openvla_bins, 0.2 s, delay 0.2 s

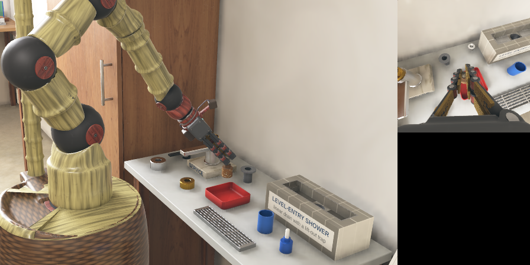R 87 73 1691, 63 64 44, 26 36 -90, 9. Base. Camera 810, 3 -93 -36

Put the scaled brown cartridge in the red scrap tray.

129 133 128 128 128 128 1 128 128 128
